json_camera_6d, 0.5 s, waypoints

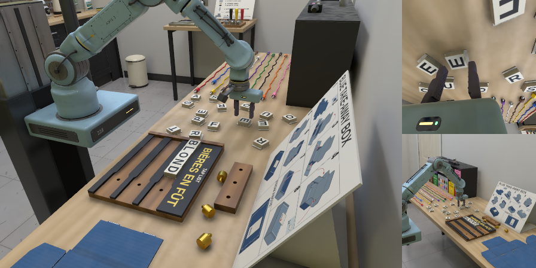R 129 -75 998, 4 87 49, -88 -20 42, 42. Base. Camera 473, -4 -87 -49
{"arm": {"position": [0.129, -0.075, 0.998], "rotation": [-0.466, 0.452, -0.761, -0.884, -0.202, 0.421], "gripper": 0.042}, "base": [0.000, 0.000, 0.000]}

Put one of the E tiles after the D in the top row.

{"arm": {"position": [0.132, -0.058, 1.005], "rotation": [-0.466, 0.452, -0.761, -0.884, -0.203, 0.421], "gripper": 0.042}, "base": [0.000, 0.000, 0.000]}
